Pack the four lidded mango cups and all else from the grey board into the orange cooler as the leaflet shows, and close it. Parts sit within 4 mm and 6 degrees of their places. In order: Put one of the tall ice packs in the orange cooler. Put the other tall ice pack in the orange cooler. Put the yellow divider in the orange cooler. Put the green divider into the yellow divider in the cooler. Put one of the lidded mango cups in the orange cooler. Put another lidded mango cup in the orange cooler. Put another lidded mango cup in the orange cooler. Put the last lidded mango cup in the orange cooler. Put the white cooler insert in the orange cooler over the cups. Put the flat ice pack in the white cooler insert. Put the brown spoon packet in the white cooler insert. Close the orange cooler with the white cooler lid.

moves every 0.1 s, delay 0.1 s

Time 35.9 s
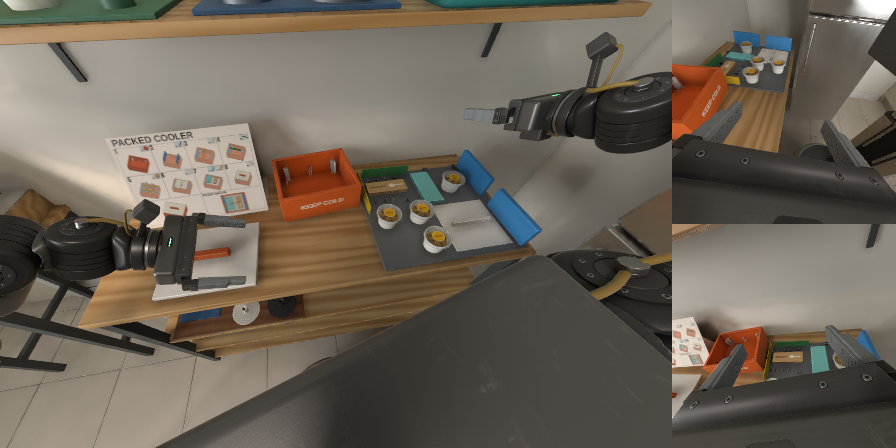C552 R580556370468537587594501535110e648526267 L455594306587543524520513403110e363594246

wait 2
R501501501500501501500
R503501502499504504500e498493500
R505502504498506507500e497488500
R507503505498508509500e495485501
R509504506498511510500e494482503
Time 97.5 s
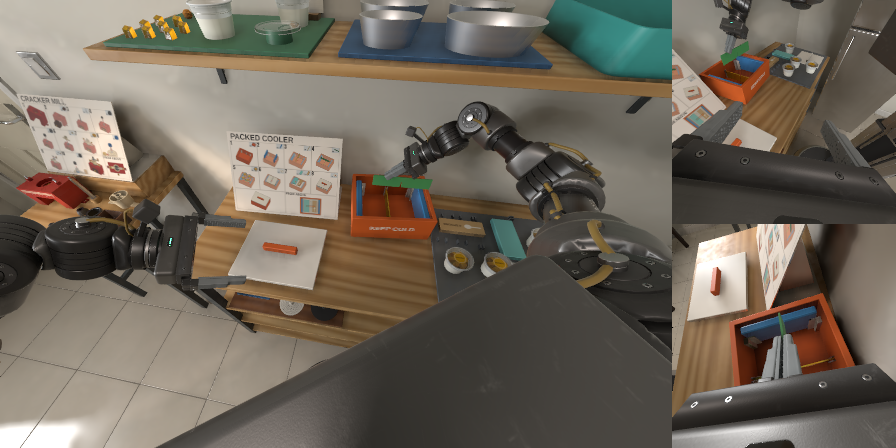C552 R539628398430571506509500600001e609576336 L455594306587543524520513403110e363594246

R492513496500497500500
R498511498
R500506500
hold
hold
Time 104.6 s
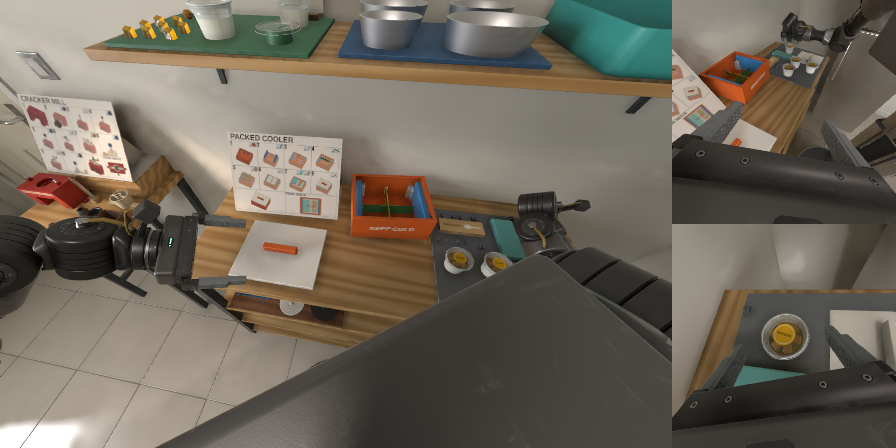C552 R673649356571569510514500401108e622617275 L455594306587543524520513403110e363594246

hold
R504505501
R509511503
R511516503
R512518503
R511517502
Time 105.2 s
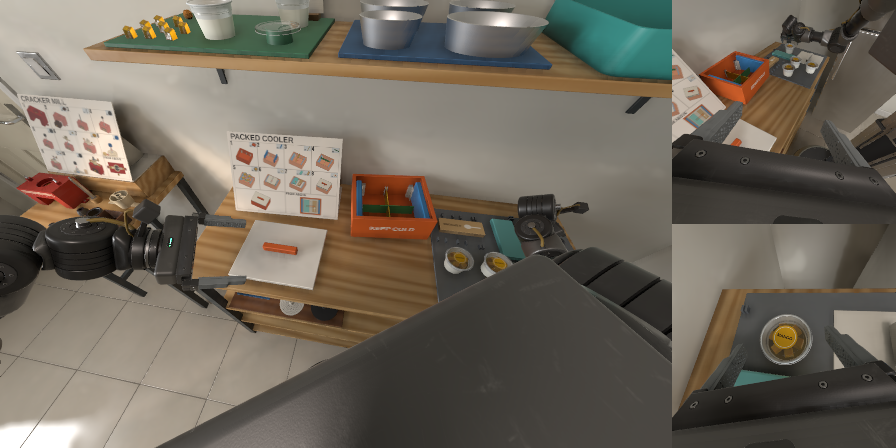C552 R677654357571569510514500401108e620618278 L455594306587543524520513403110e363594246

R509514502e493506506
R506510501e494505505
R504507500
R502503500
R501502500
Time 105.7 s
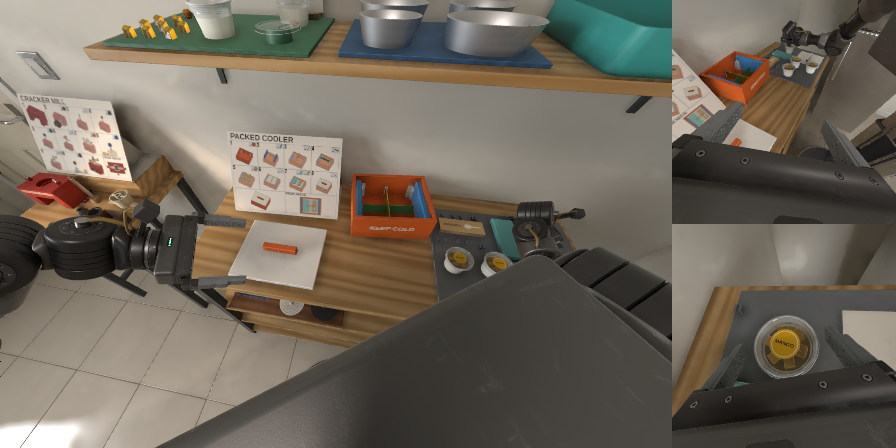C552 R681660358571569510514500401108e618620280 L455594306587543524520513403110e363594246

hold
hold
hold
R500500499500500500460
R500500499500500500460
R500500500500500500460
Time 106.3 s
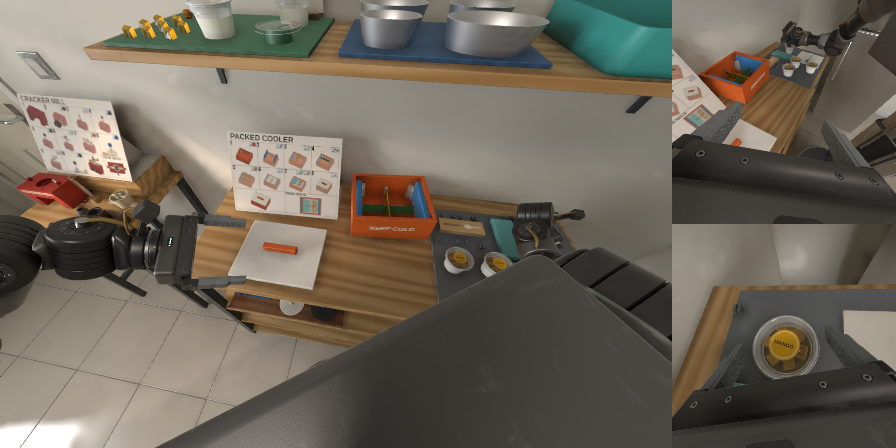C552 R681660358571569510514500401101e618620280 L455594306587543524520513403110e363594247

R500500500500500500460
R500500500500500500460
R500500500500500500490
R500495500500500500490
R500486500500500500490
R497478503500498500500
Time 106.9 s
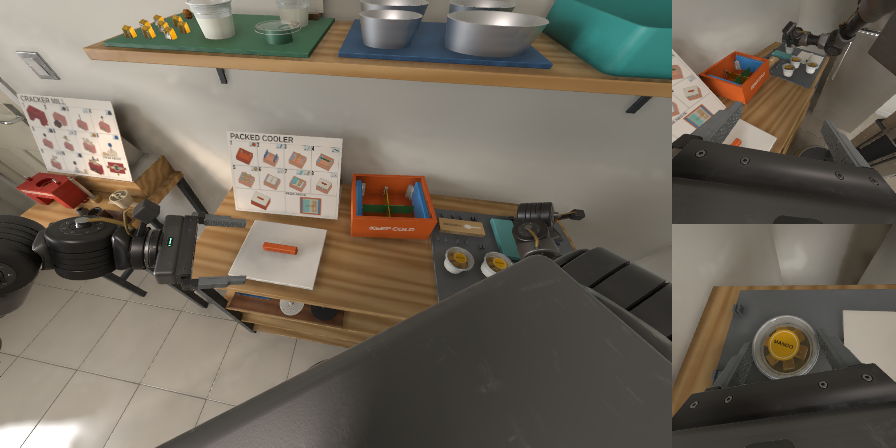C552 R681659358571569510514500401086e618619279 L455594306587543524520513403110e363594246

R489474507500496500500
R479474514500492500500
R468477522500487500500
R459481527500485500500
R454481529500484500500
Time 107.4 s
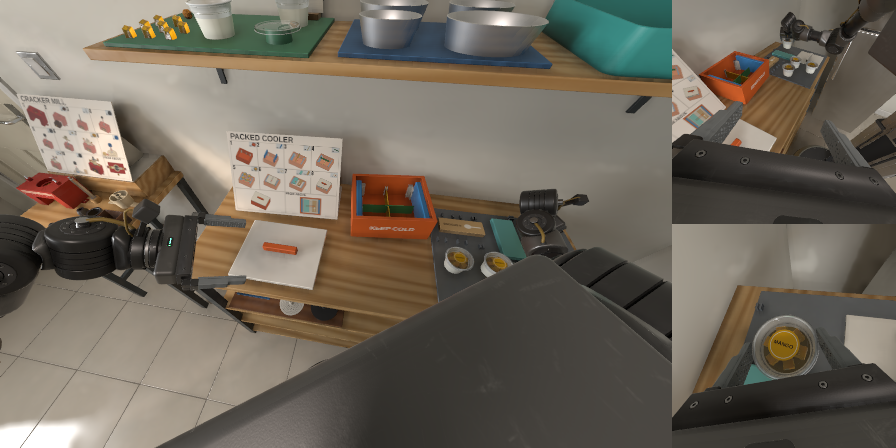C552 R670647365569570520528500404086e619619279 L455594306587543524520513403110e363594247

R452481529500484500500
R450482529500484500500
R449483528500485500500
R449485527500487500500
R447485527501488501500
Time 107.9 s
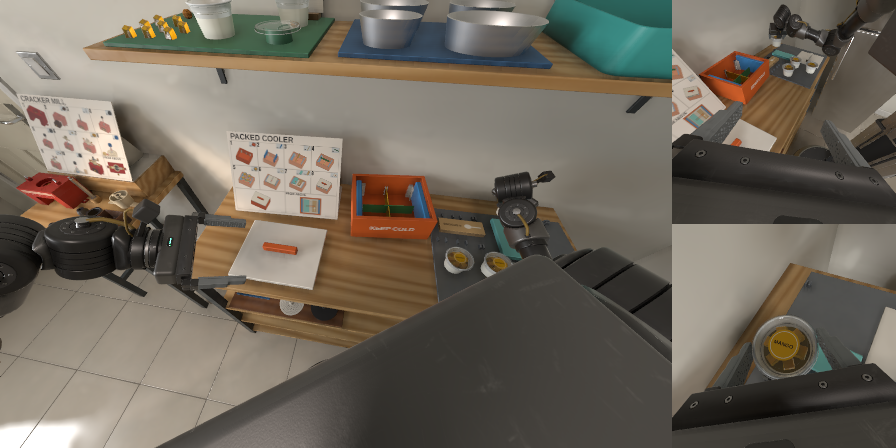C552 R644638380561569538553499415086e616620286 L455594306587543524520513403110e363594247

R447486526501489501500
R447487525500490500500
R447488524500492500500
R445490523500493501500e491492530
R445491521500494501500e489491531
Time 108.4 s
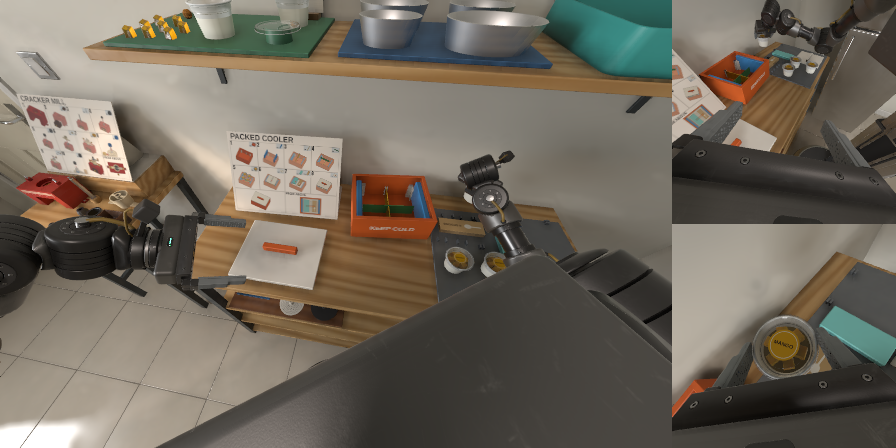C552 R616631393554569548567500426086e611618299 L455594306587543524520513403110e363594247

R445492520500495500500
R445493519500496500500
R445494518
R444496517
R447497515500501501500
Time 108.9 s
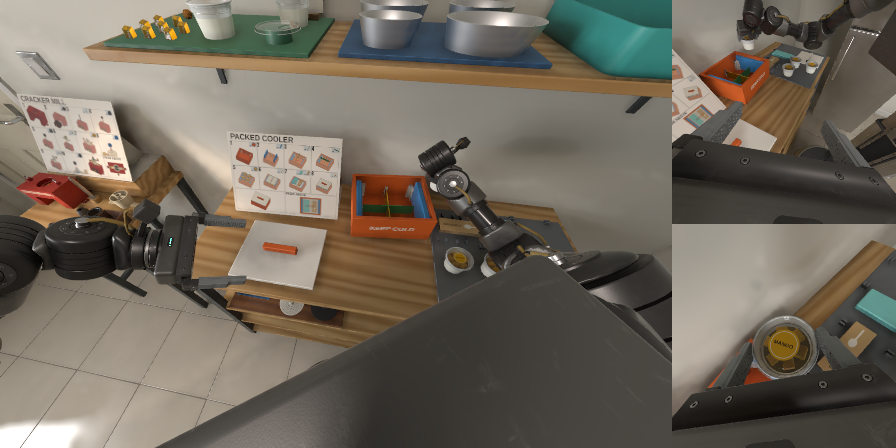C552 R587628403550569551572499430086e602612317 L455594306587543524520513403110e363594246

R451498513500502501500
R459501510500502500500
R469505507500502500500
R480509504
R490511502
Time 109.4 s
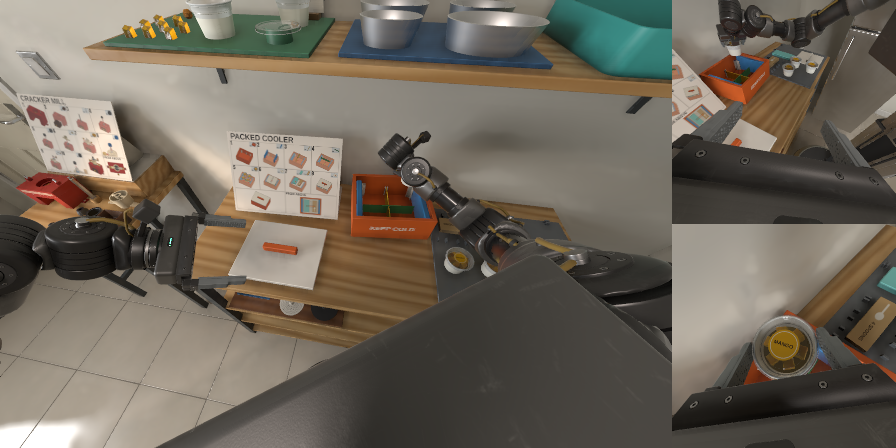C552 R566629409552570549569499428086e589609328 L455594306587543524520513403110e363594246

R497509500
R500505500
hold
hold
hold
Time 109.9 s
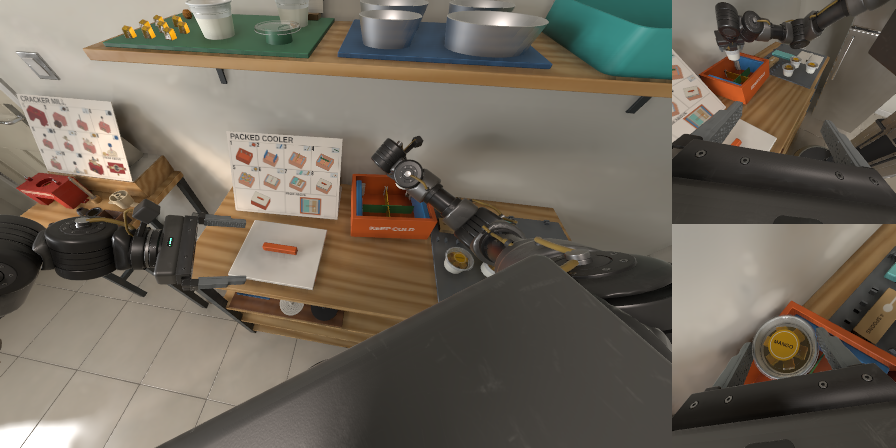C552 R564632409552570550570500428086e589610328 L455594306587543524520513403110e363594246

R501502499501501500500
R501505500
R501508500
R500510500
R500513500
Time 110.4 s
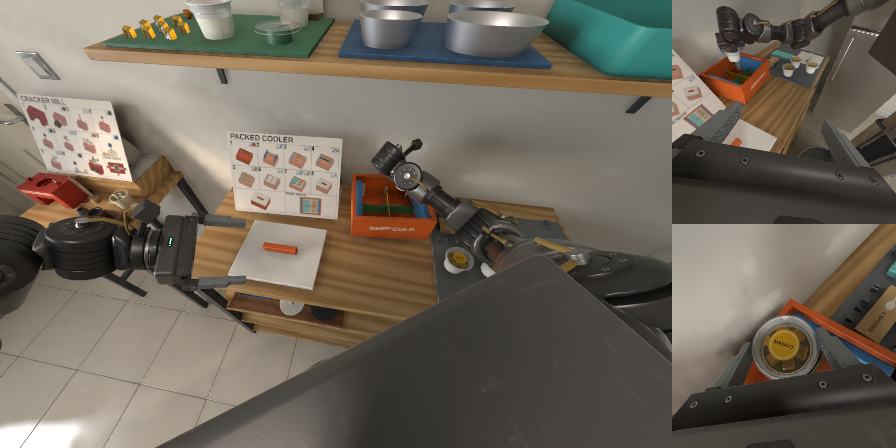C552 R564636410552569550569500427086e589610327 L455594306587543524520513403110e363594246

R500515500
R500518499
R499520499
R500523499
R500525500
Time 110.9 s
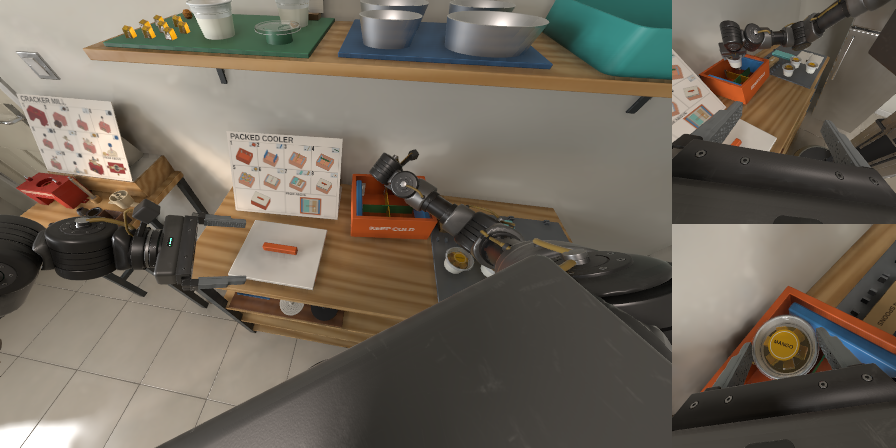C552 R564646410552569550569500427086e589612326 L455594306587543524520513403110e363594246

R500524500
R499521499
R499518499
R500515500
R500512500
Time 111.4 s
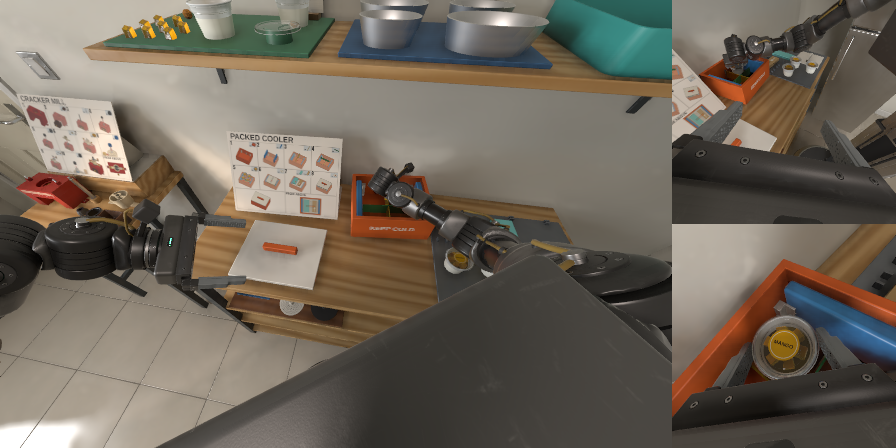C552 R564657410552569550569500427086e587614324 L455594306587543524520513403110e363594246

R500510499500500500510
R500506499500500500506
R500502500
hold
hold
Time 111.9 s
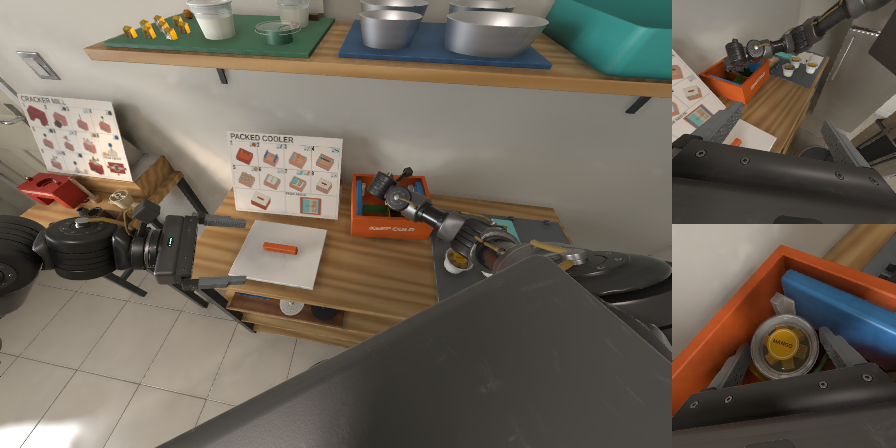C552 R564660410552569550569500427092e587615324 L455594306587543524520513403110e363594246

hold
hold
hold
R500498500 L500498500
R500492500e500492500 L500492500e500492500
R500483500e500483500 L500483500e500483500
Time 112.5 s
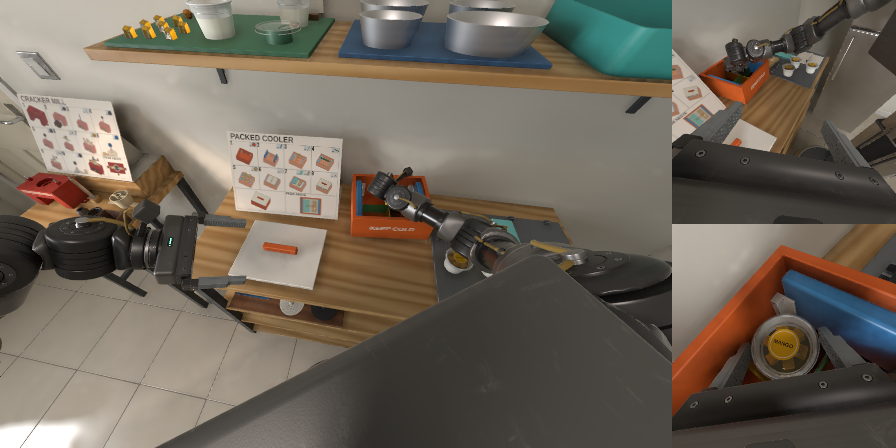C552 R564660410552569550569500428092e587614324 L455594306587543524520513403110e363593247

R500475499e500478500 L500476499e500477501
R500472499e501478500 L500473499e499475502
R500475499e501479500 L500475499e499477502
R501480500e500480500 L500479500e500480500
R500481500e500480500 L500481500e500480500
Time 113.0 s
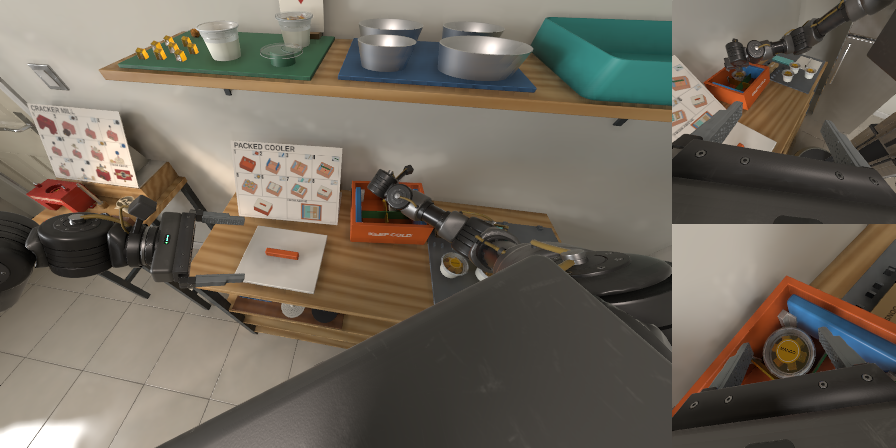C552 R564658410552569550569500427092e587613324 L454592306587543524520513403110e362592247

R500482500e500480500 L500482500e500481499
R500487500e498481500 L500487500e501484497
hold
hold
hold
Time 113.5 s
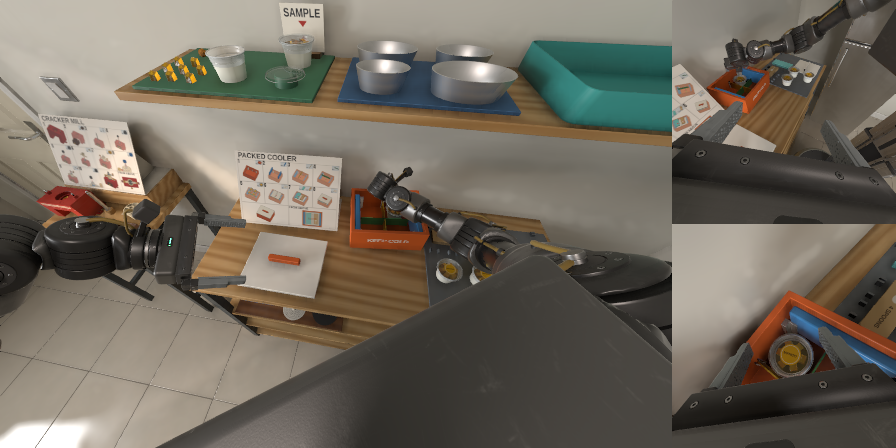C552 R564661410552569550569500427092e586615324 L455594306587543524520513403110e363595247

hold
hold
R498487497
R495476493500499500500
R497472486500496500500
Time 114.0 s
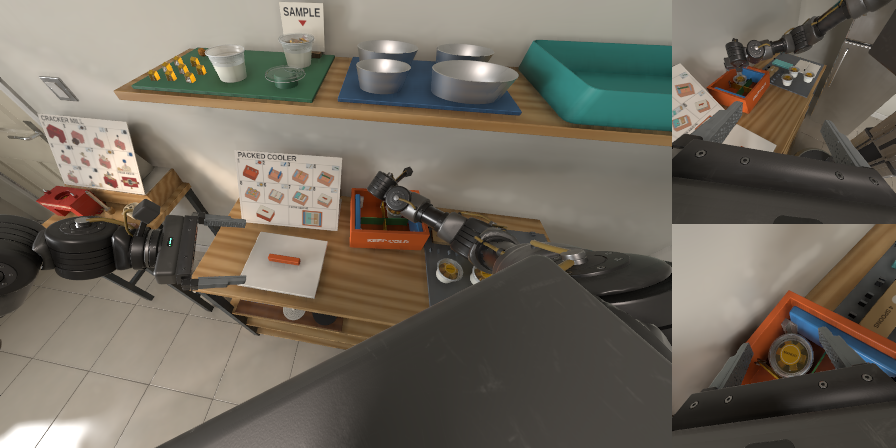C552 R564657409552569550569500428092e588614324 L455594306587543524520513403110e363594246

R502475478500491500509
R509486473499487500500
R515498470499484500500
R518504467499482500500
R518506465500480500500
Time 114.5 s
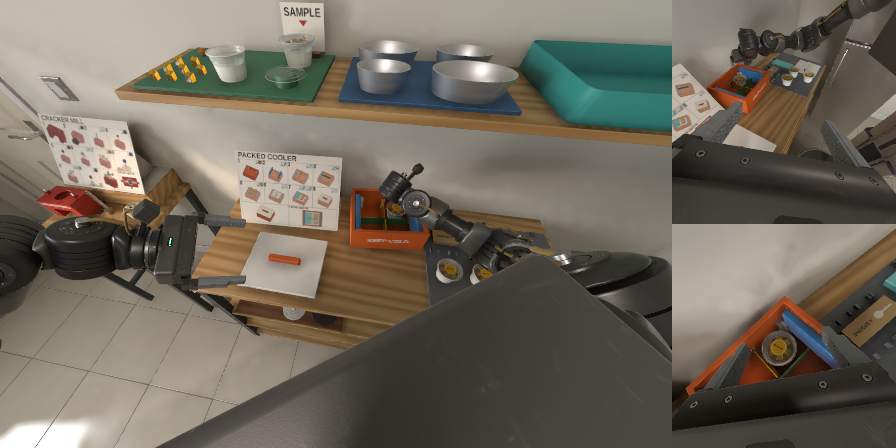C552 R567649396540570559583500444101e604617308 L455594306587543524520513403110e363594246

R516508464500480500500
R516508464499480500500
R515508468499482500500e480540420
R515508471500484500500e465537430
R516508471501484500500e474521447
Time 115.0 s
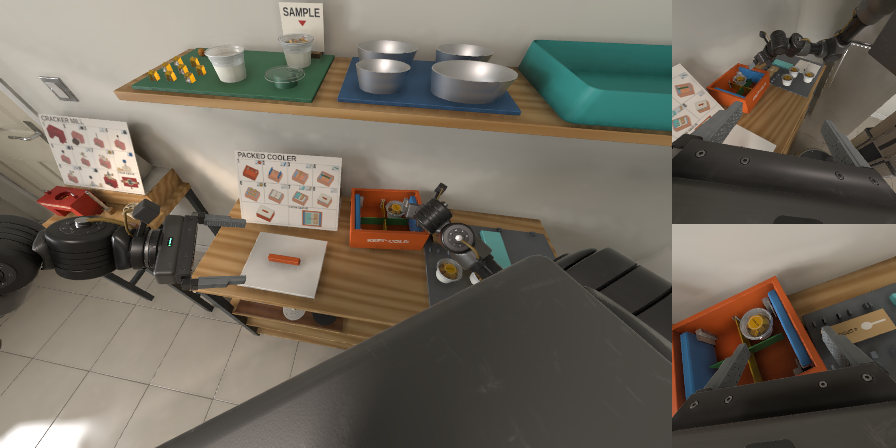C552 R575653378516571568597500477101e601633272 L454594306587543524520513403110e362594247

R518511467500483499500e511496459
R519516462499481500500e535479461
R519515462498480501500e538473461
R516514465498482501500e528476465
R511511472499485500500e520480472
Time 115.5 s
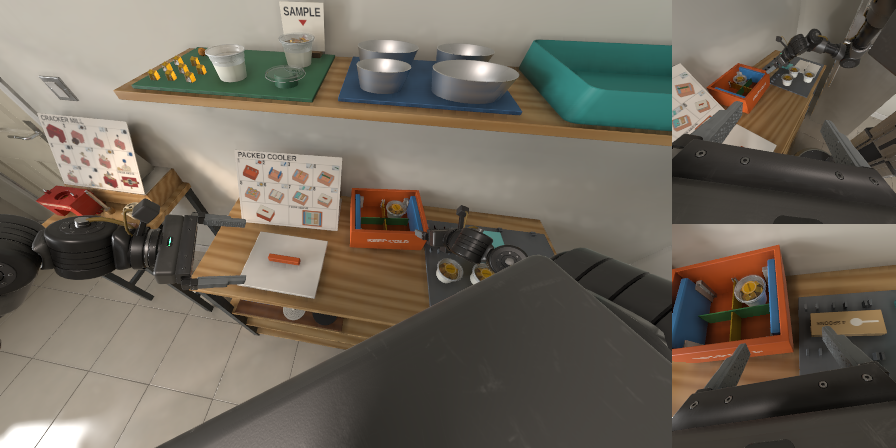C552 R584659360493571570599500510101e613625250 L454594306587543524520513403110e362594246

R507508482500490500500
R503503492
hold
hold
hold
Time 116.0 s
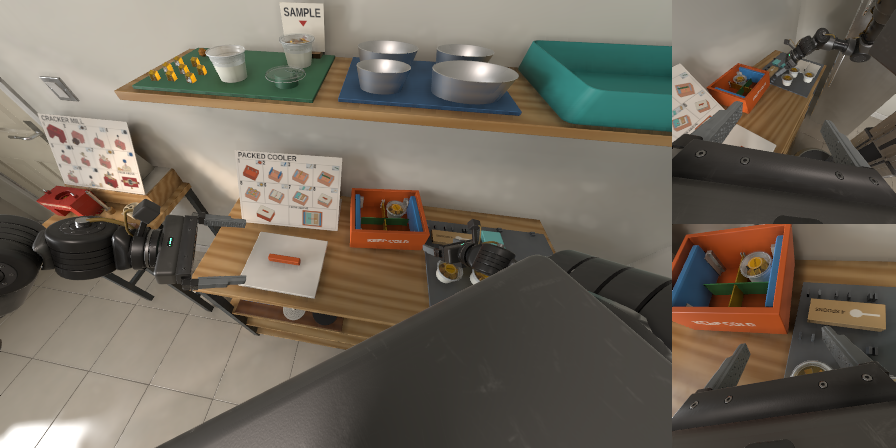C552 R588662353485572568598500522101e616621245 L455594306587543524520513403110e363594246

B498500500
B488500497
B473500492
B461501483
L504497492 B458501478
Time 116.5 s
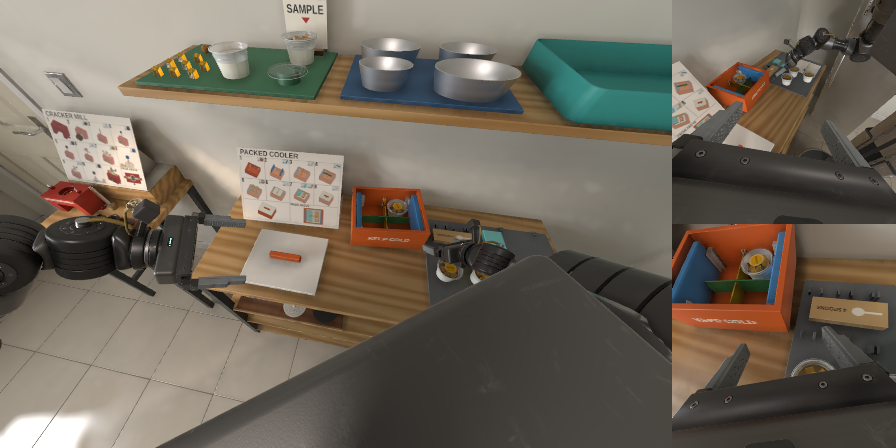C552 R588662352485572568598500522101e619621240 L455594306587543523520512403110e365594243

B465501481
B480501486
hold
hold
hold
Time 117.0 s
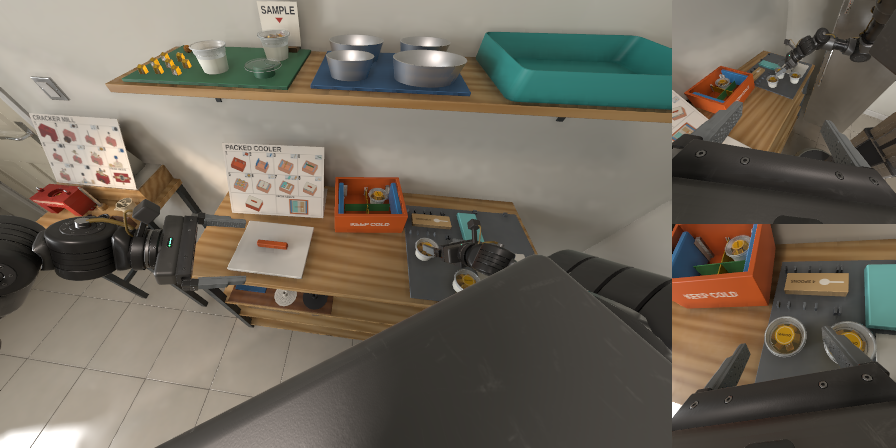C552 R587662353485571568598500522101e616621246 L454594306587543524520513403110e362594247

hold
hold
hold
hold
hold
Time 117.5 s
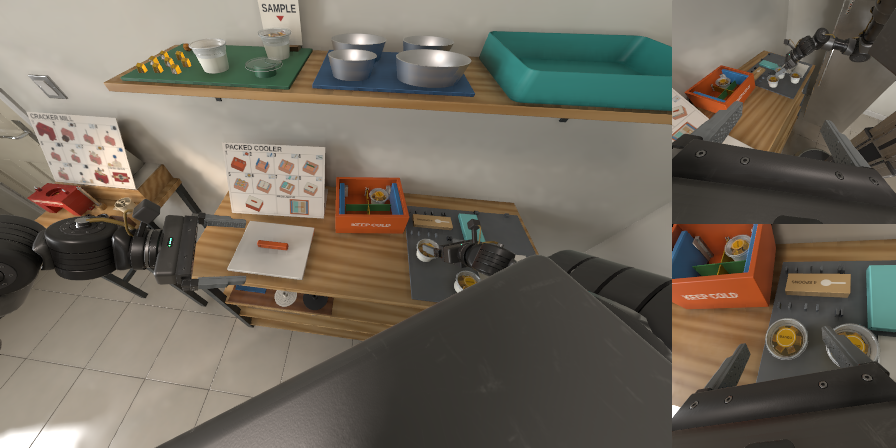C552 R587662354485571568598500522101e616621246 L454594307587543524520513403110e362594248

R498509503 B500500500
R499518502
R499525503500500500500
R498527507
R496525510
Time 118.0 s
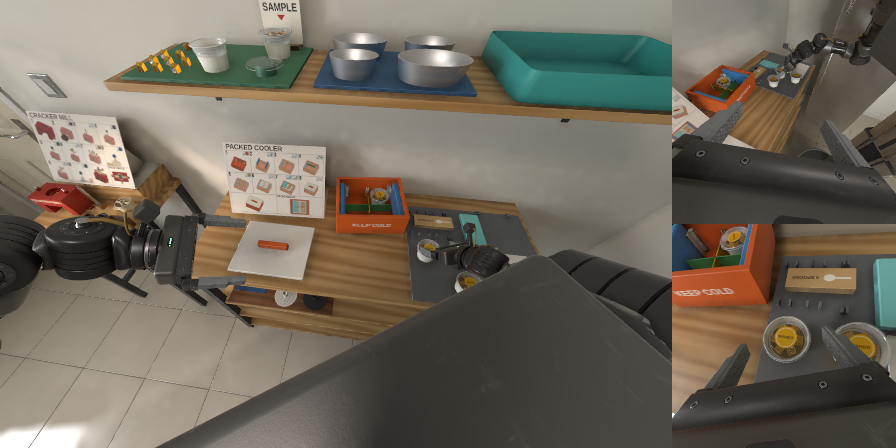C552 R587670355485572568598500522101e610626246 L454594306587543524520513403110e363594247

R497522512
R498516510
R499511505
R499506502
R500503501
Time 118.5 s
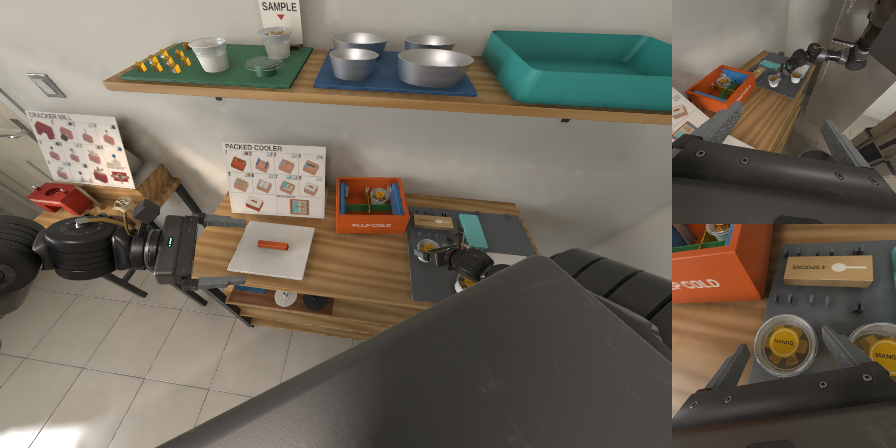C552 R586680359485572568598500522101e606629248 L455594306587543524520513403110e363594246

hold
hold
hold
R500500500
hold
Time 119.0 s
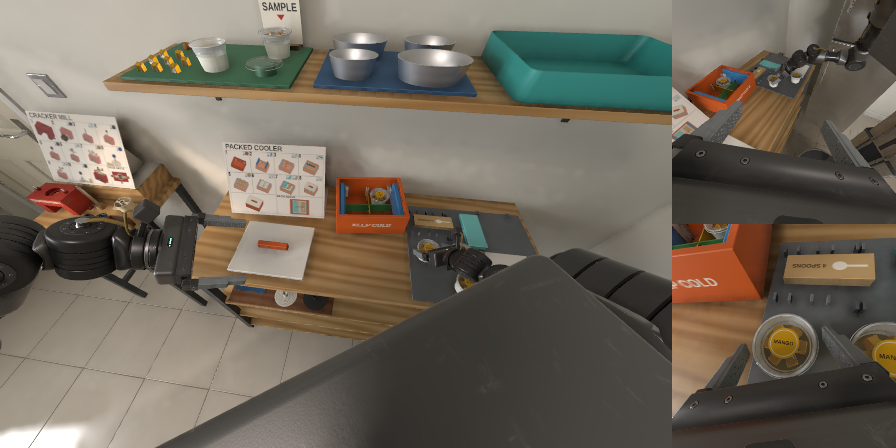C552 R586680360485572568598500522101e606630249 L455594306587543524520513403110e363594246

hold
R500500502499499500500
R499500503499499500460
R500500502500500500460
R500500500500500500460
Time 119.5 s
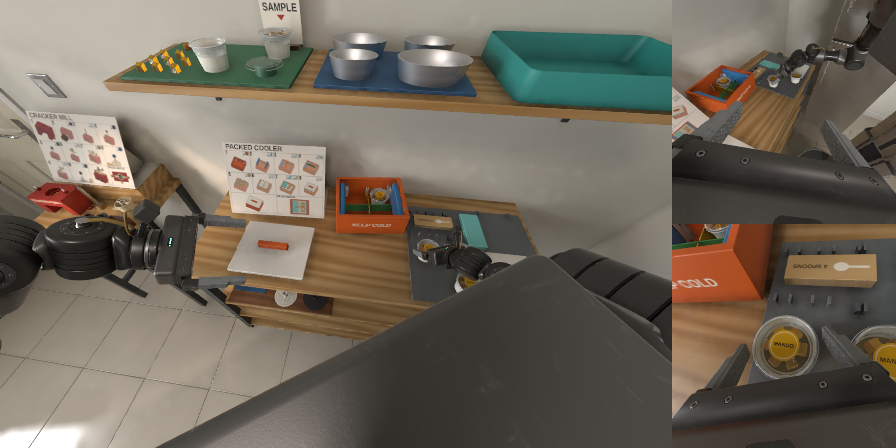C552 R585680360484572567597500523090e607629250 L455594306587543524520513403110e363594246

R500500499500500500460
R500500500500500500490
R500500500500500500490
R500498500500500500490
R500491499e500500498
R500482498
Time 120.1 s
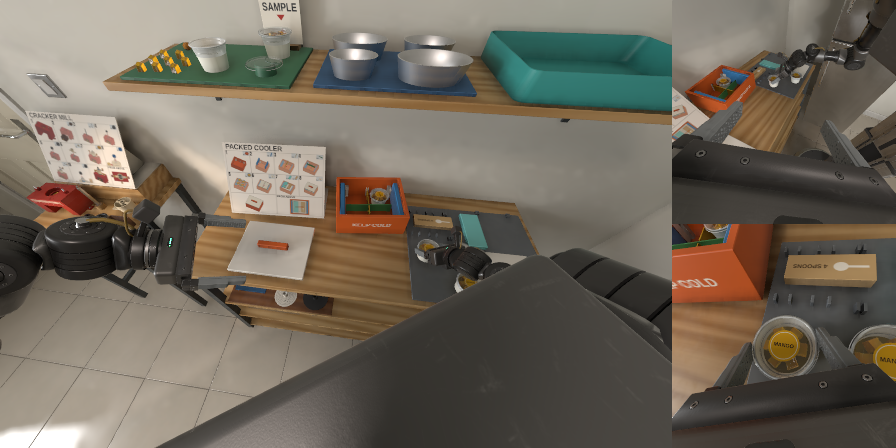C552 R585679360484572567597500523086e607629250 L455594306587543524520513403110e363594246

R499474499
R498468501
R494462507500499500500
R489460513500497500500
R482459521500495500500
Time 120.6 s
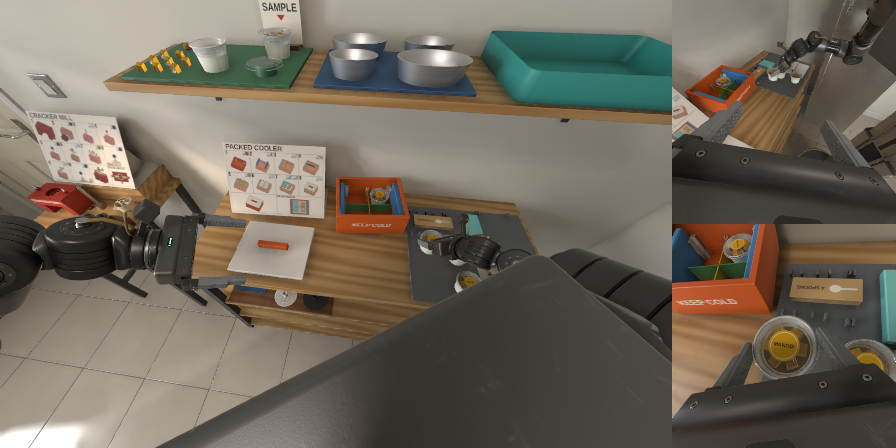C552 R583661363484572567597500524086e616624257 L455594306587543524520513403110e363594247

R475463527500494500500e516485553
R470468533500493500500e508487560
R467473537500492500500e500488562
R466479538500492501500
R464483538500492501500
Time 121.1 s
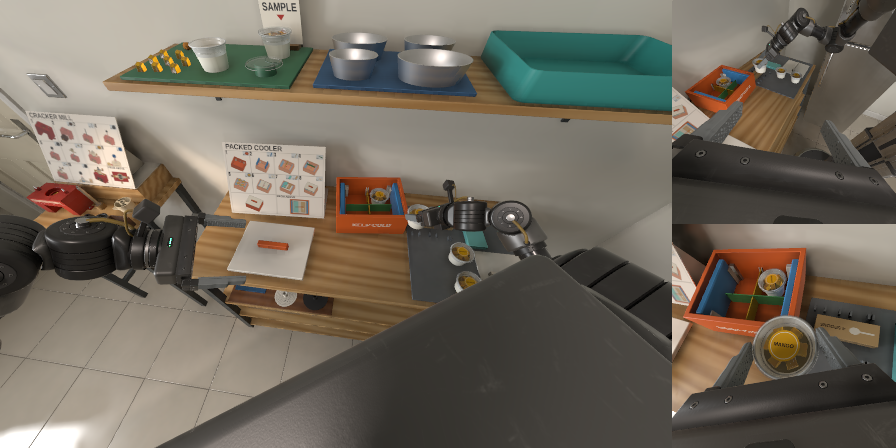C552 R567646380475572565593500536086e619617287 L455594306587543524520513403110e363594246

R464486539500492500500
R463489540500491500500e473496549
R463493540500491500500e468499543
R461496540500491500500
R462499540501491500500
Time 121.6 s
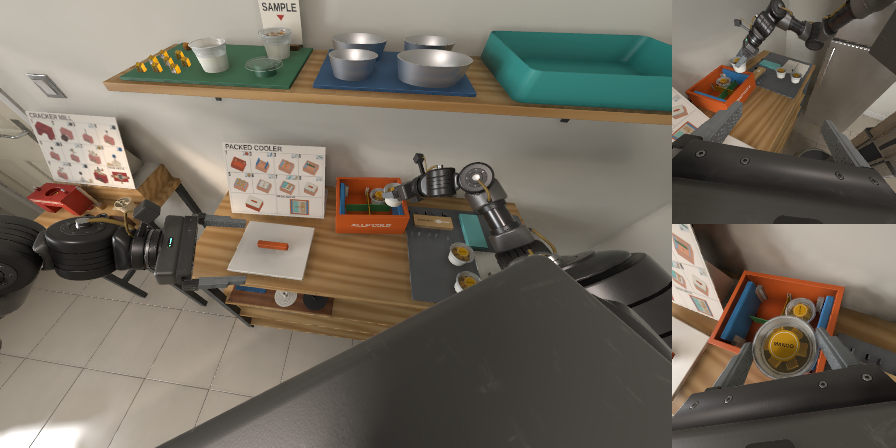C552 R548641401465573559586500550086e604614313 L455594306587543524520513403110e363594246

R462502539501491501500
R463505539500492501500
R464507538500492500500e461492531
R467508534501493500500
R470509530501494500500
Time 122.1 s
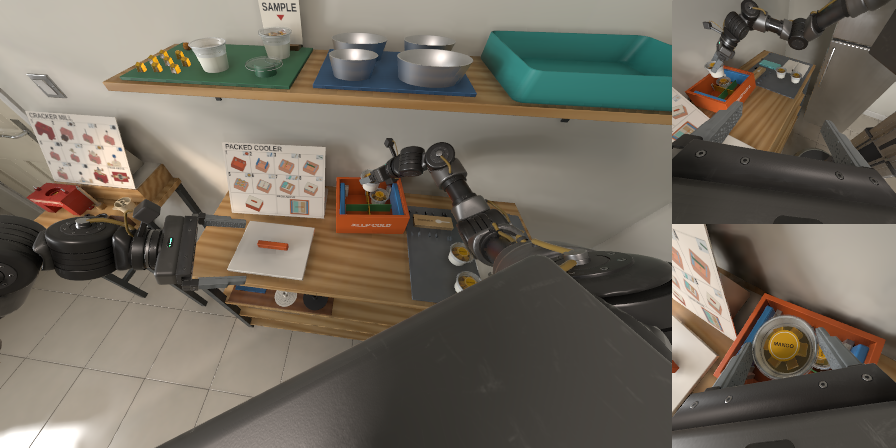C552 R529644422456572553578500563086e585609330 L455594306587543524520513403110e363594246

R478511523501495500500
R484514516500496500500
R491514509
R496511504
R499508500
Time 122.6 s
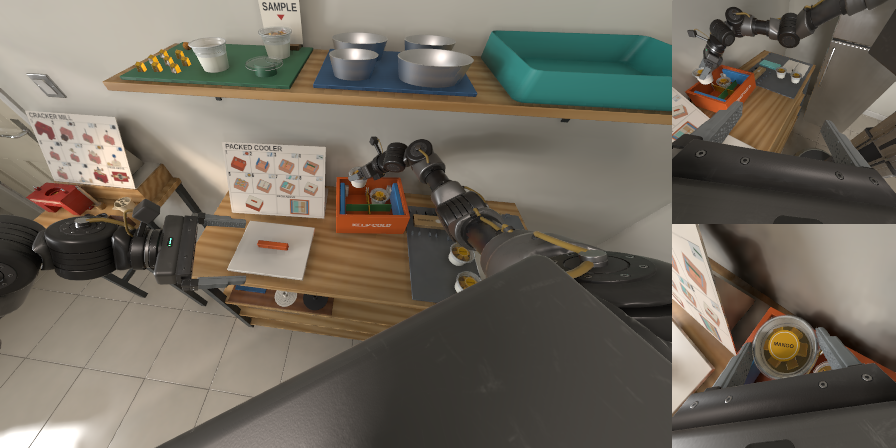C552 R521651430453572551574500567086e576605336 L455594306587543524520513403110e363594246

R499504499
R500502499
hold
hold
hold
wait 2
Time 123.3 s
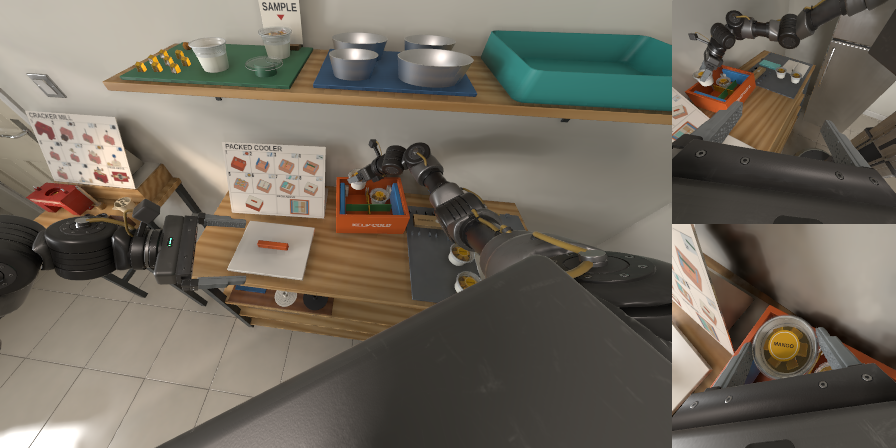C552 R521652430453572551574500567086e576606336 L455594306587543524520513403110e363594246

R501499499
hold
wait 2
R500502499501499501500
R500504499
R500507499
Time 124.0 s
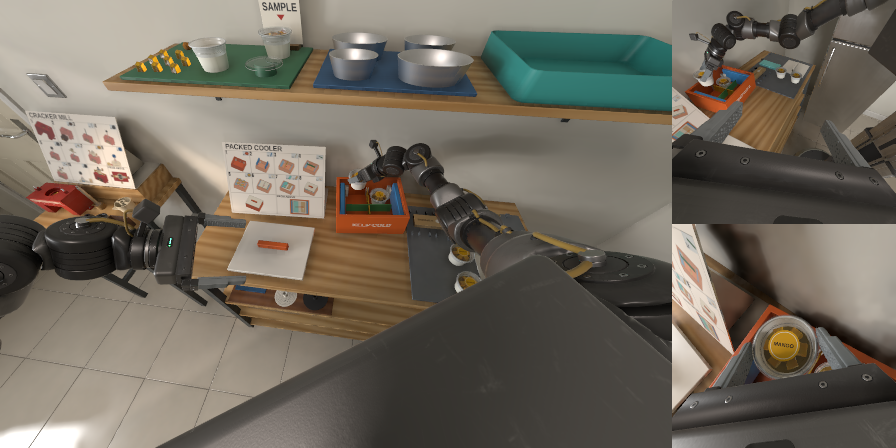C552 R522653429452572551573500568086e576606335 L455594306587543524520513403110e363594246

R499509499
R499513499
R500515500
R500518500
R500520500
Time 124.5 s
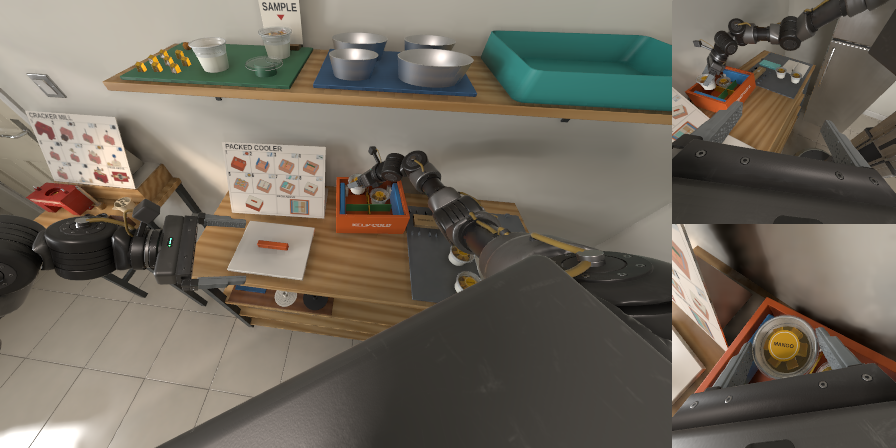C552 R521661429452572551573500568086e575607335 L455594306587543524520513403110e363594246

R500522499
R500523499
R500523499
R500521500
R500518500
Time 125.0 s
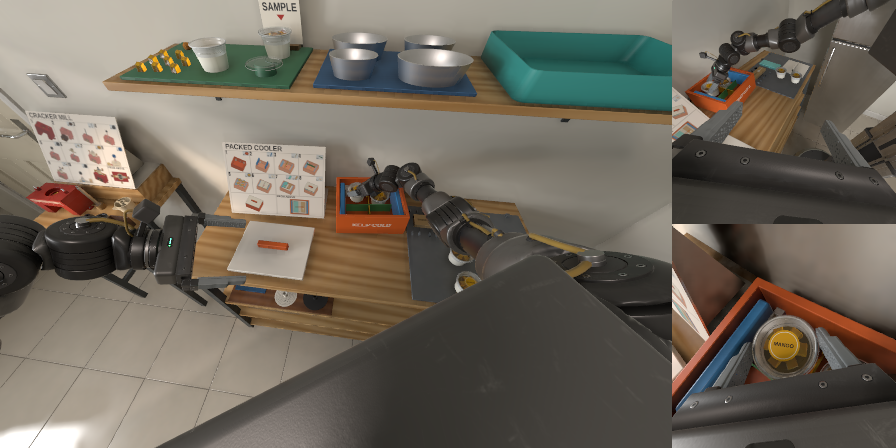C552 R521673429452572551573500568086e570608335 L455594306587543524520513403110e363594246

R500516500
R501512500e495495504
R500509499500500499510e497495504
R501505499500500499506
R500502499500500500500
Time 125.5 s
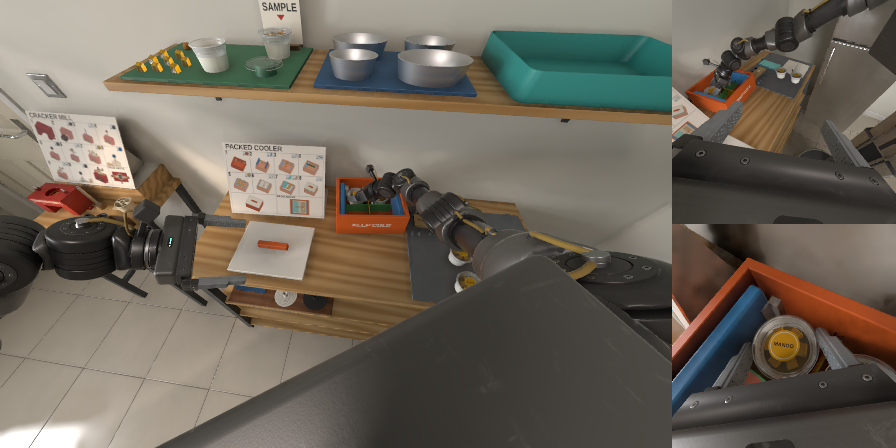C552 R521679429453572551573500568086e567607337 L455594306587543524520513403110e363594246

hold
hold
hold
R500500500
hold
hold
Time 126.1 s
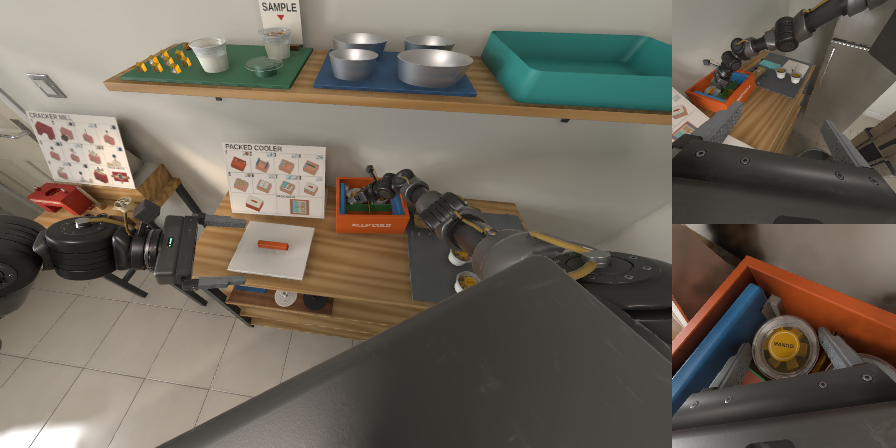C552 R521679429453572551573500568092e567606337 L455594306587543524520513403110e363594246

R504489496
R507476492
R511465490
R510458490500501500500
R512458491500509500500
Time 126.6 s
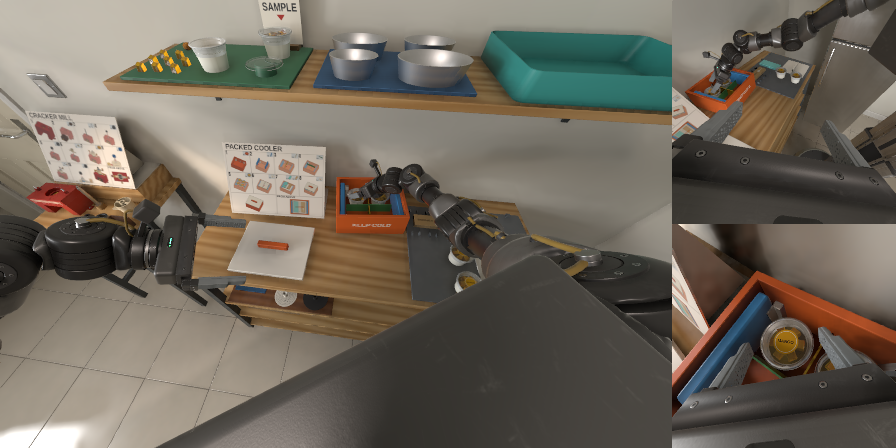C552 R525666426453572552574500567092e580609332 L454594306587543524520513403110e363594246

R515463493500518501516
R519473492500527501500e515516478
R523483490500532501500e507520477
R526490488499534500500
R528491488498535500500
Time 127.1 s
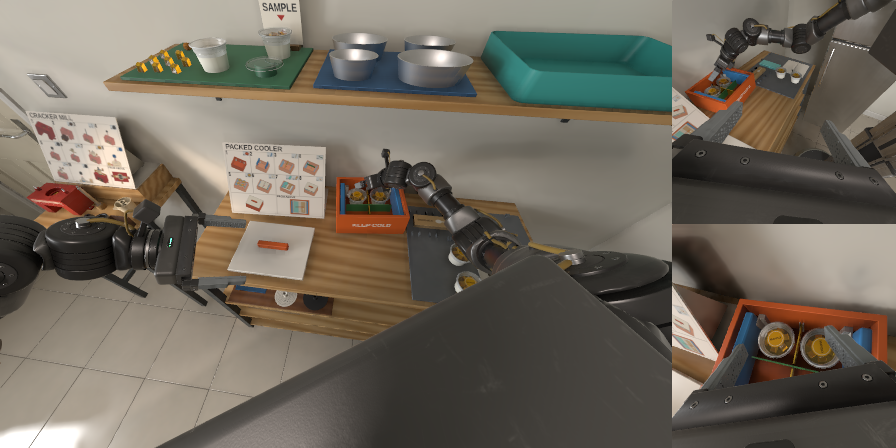C552 R536652421482572567597500526108e588616322 L455594306587543524520513403110e363594247

R529492488497536501500
R529493487496535501500
R530496485495535502500
R531498484494534503500
R532502480495534506500
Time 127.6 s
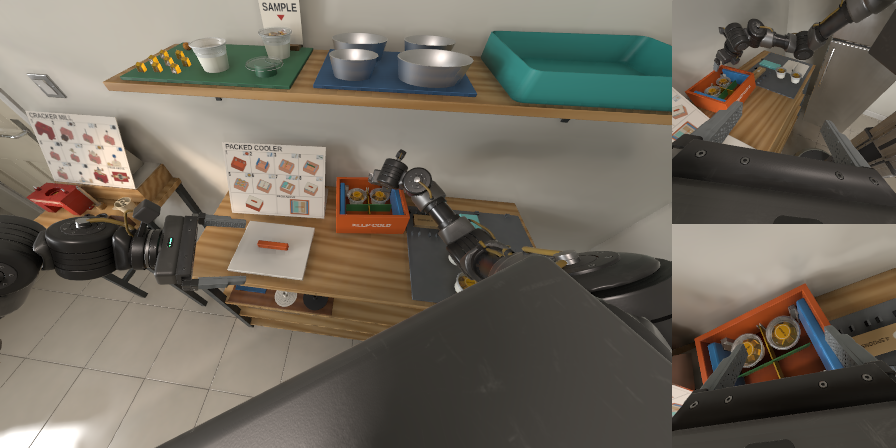C552 R552649413521577561593503464108e583621319 L455594306587543524520513403110e363594246

R533504477497534509500
R533506474498534512500
R532508472499533513500
R531510471501532514500
R531510471502532514500
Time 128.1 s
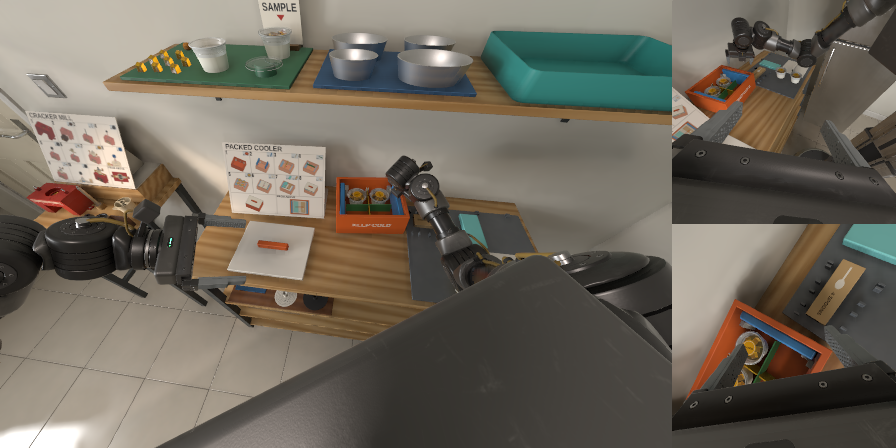C552 R569652400534585542554519418108e581628310 L455594306587543524520513403110e363594246

R531510470502532514500
R530510470503531515500e505512475
R530511469504531515500e503512474
R530511470504531515500e500511475
R529511470503531515500
